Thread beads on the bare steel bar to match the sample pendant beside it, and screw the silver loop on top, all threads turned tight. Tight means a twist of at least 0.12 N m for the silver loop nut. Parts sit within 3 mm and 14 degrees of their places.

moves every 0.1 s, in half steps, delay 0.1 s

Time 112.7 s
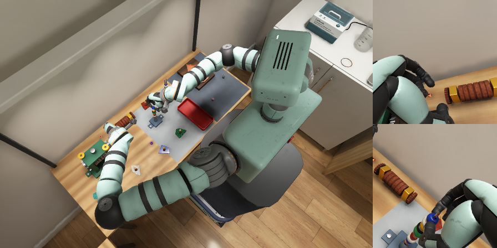C566 R468751380484596477419500558006t515525591i515550592m506537559e552711425 L430754355515593534592500461018t514482591i514439592m505464562e453684262

Rt500498500i500502500
Rt500497500i500502500
R502498500t500497500i500503500
Rt499493501i499509499m500500501
Rt499496500i499508499m500500502
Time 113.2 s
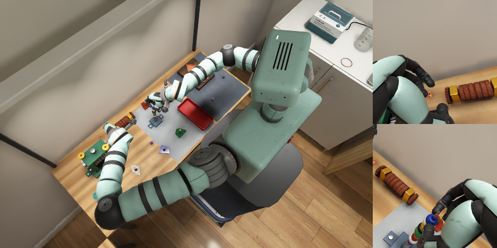C566 R468751380484596477419500559013t514521591i515555592m506537559e552711425 L430754355515593534592500461018t514482591i514439592m505464562e453684262

Rt500498500m500500503
hold
Rt500501500
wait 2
R513482509 L494494500496496500500
R527470518498500502500 L482490501492488501500
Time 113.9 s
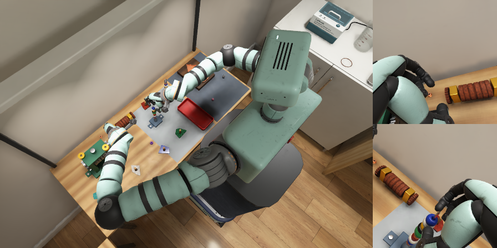C566 R468751380484596477419500559017t514519591i514560591m506537562e552711426 L430754355515593534592500462018t514482591i514439592m505464562e452684263

R556476520e537494539 L470488502490480501500
R582488520498500502500e554502546 L462490503486474501500t500497500i500503500
R595500515496500502500 L460498503484470501500t500498499i500502499m500500499
R599508515496500502500 L460504501484468501500t500498500i500502500m501500500
R596512527496500502500 L462514501484468501500i500501499
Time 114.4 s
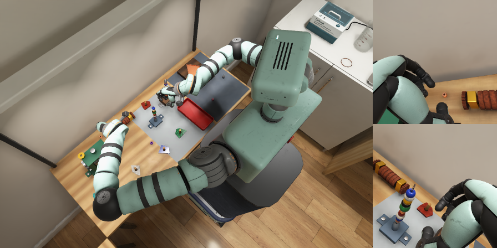C566 R487748385481595474419499559017t514519591i514560591m506537562e568713438 L419753355508596525599496484015t514480590i514441591m505464562e449686271

R589514543496498500500 L466524503484468501500t500499500i500501500m500500499e488522551
R575514563496498500500 L470534502482468501500t500501500m500500501e488522559
R558512580496500502500 L472540502482470503500t500500499i500502500m500500499e492532561
R545512589496500502500 L474546504484470503500t500499500i500500501m500500501
R535510588496500502500 L474550502484468501500i500501500m500500499
